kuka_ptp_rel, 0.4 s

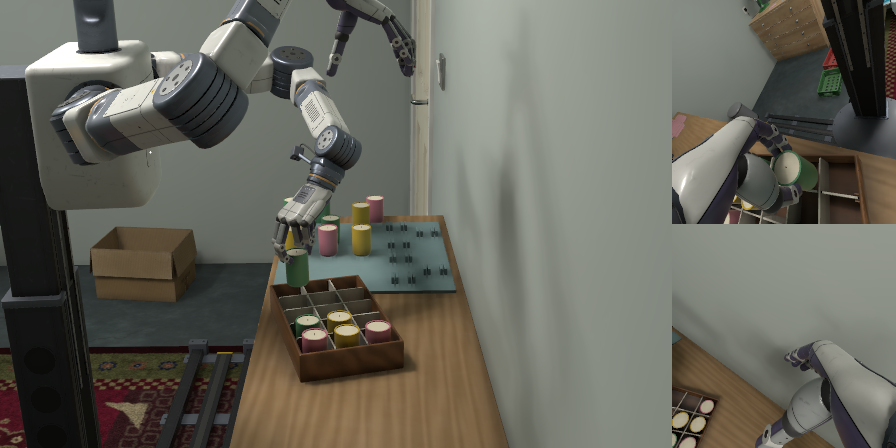R joints 112 52 -67 102 -97 103 -132, 520 -247 549, 0 0 -100, 100 0 0, 96, tips 15 -12 123, 21 106 124, 4 106 125, -13 107 122, -28 104 102. L joints 88 19 -107 96 124 -60 -77, 394 -29 153, -1 1 -100, 75 66 0, 39, tips 15 -18 124, 24 -73 126, 6 -72 125, -10 -42 56, -22 -42 51. Torso joints 782. Base. Camera 393 -1598 786, 5 94 -34, 100 -6 -2

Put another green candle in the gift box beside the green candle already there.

R: PTP_REL {A1 -0.07, A2 -0.12, A3 -0.07, A4 0.15, A5 -0.08, A6 -0.03, A7 0.22}
L: PTP_REL {A1 -1.55, A2 -9.94, A3 0.86, A4 -9.04, A5 0.63, A6 0.02, A7 0.60}
L: GRIP(24.3)
SET_torso({t1 1.2})
